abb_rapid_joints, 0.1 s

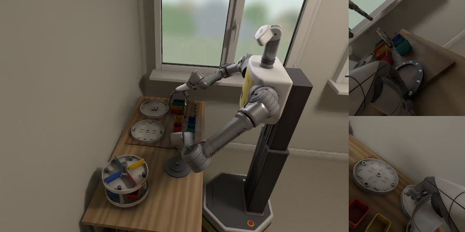R joints 13 59 -38 135 20 -77 62, 509 -293 196, 0 0 -100, 100 1 0, 104, tips 9 -10 133, 25 112 135, 6 113 135, -11 113 131. L joints 49 39 -91 105 60 -28 -13, 468 15 14, 0 -5 -100, 2 100 -5, 6, tips 17 -35 121, 18 -68 122, 7 -47 80, -11 -43 70. Torso joints 806. Base. Camera 394 1145 1129, 9 -80 -59, -99 -12 2
T_ROB_R: MoveAbsJ [12.8,59.1,-38.1,134.8,20.3,-77.0,62.2], vmax, fine, tool0;
T_ROB_R: g_MoveTo 103.7;
T_ROB_R: Set_thumb [8.8,-10.0,133.1];
T_ROB_R: Set_index [24.9,112.3,134.9];
T_ROB_R: Set_middle [6.5,112.7,135.3];
T_ROB_R: Set_ring [-11.4,113.2,131.3];
T_ROB_L: MoveAbsJ [49.5,39.5,-90.6,104.8,60.1,-28.0,-13.3], vmax, fine, tool0;
T_ROB_L: g_MoveTo 6.2;
T_ROB_L: Set_thumb [17.2,-34.7,120.5];
T_ROB_L: Set_index [18.4,-67.5,121.6];
T_ROB_L: Set_middle [6.7,-46.7,79.7];
T_ROB_L: Set_ring [-11.0,-43.4,70.3];
Set_torso [805.7];
Set_base [0.0,0.0,0.0];

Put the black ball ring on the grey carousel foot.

T_ROB_R: MoveAbsJ [12.8,59.0,-38.1,134.7,20.3,-77.0,62.1], vmax, fine, tool0;
T_ROB_R: Set_thumb [8.8,-9.9,133.1];
T_ROB_R: Set_index [24.9,112.2,134.9];
T_ROB_R: Set_middle [6.5,112.7,135.4];
T_ROB_R: Set_ring [-11.4,113.0,131.4];
T_ROB_L: MoveAbsJ [50.1,42.3,-92.3,105.4,62.7,-25.8,-15.9], vmax, fine, tool0;
T_ROB_L: g_MoveTo 7.6;
T_ROB_L: Set_thumb [16.7,-34.6,121.4];
T_ROB_L: Set_index [19.0,-66.6,122.4];
T_ROB_L: Set_middle [6.7,-46.8,78.0];
T_ROB_L: Set_ring [-10.5,-43.9,69.7];
